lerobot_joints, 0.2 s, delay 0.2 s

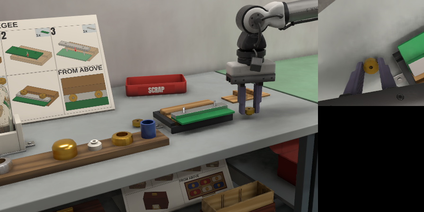R joints 47 90 -100 127 -96 82 -94, 604 108 826, 0 0 -100, 9 100 0, 27. Torso joints 629. Base. Camera -200 514 1128, 93 -20 -31, -22 -97 -5
{"j1.pos": 46.9, "j2.pos": 89.7, "j3.pos": -99.8, "j4.pos": 127.3, "j5.pos": -96.4, "j6.pos": 82.3, "j7.pos": -93.8, "grip.pos": 24, "t1.pos": 628.5, "forward.pos": 0.0, "left.pos": 0.0, "turn_left.pos": 0.0}

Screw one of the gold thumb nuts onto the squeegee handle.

{"j1.pos": 41.7, "j2.pos": 93.7, "j3.pos": -91.8, "j4.pos": 125.5, "j5.pos": -88.4, "j6.pos": 86.2, "j7.pos": -129.7, "grip.pos": 14, "t1.pos": 631.8, "forward.pos": -0.2, "left.pos": 0.0, "turn_left.pos": 0.0}
